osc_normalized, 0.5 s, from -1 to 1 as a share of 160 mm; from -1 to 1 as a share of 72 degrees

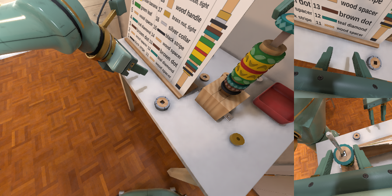R 479 -237 956, -29 65 -70, 91 41 0, 48. L 580 12 783, 35 -55 -76, -84 -54 0, 48. Base. Camera 306 -3 1029, 53 -2 -85, -5 -100 0

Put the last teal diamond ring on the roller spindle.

[0.002, 0.002, -0.168, 0.000, 0.000, 0.000, 0.30, 0.000, 0.000, 0.000, 0.000, 0.000, 0.000, 0.12, 0.000, 0.000, 0.000]
